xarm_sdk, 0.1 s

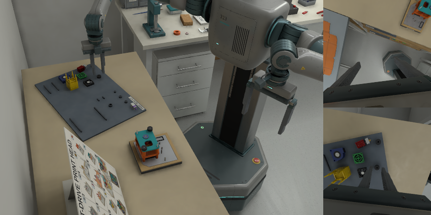R 488 -486 50, 0 -1 -100, -88 47 0, 33. L 454 346 251, 0 0 -100, 0 -100 0, 128. Base. Camera 1342 647 1043, -58 -49 -66, -67 74 4
right.set_servo_cartesian([488.5, -485.9, 50.0, 179.9, -0.4, -118.1])
right.set_gripper_position(217)
left.set_servo_cartesian([453.6, 345.9, 251.1, -179.9, 0.2, 0.1])
left.set_gripper_position(850)
base.move(0.0, 0.0, 0.0)

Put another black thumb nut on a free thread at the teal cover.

right.set_servo_cartesian([488.7, -484.9, 31.0, 180.0, -0.4, -118.1])
left.set_servo_cartesian([453.5, 345.9, 251.1, -180.0, 0.1, 0.1])
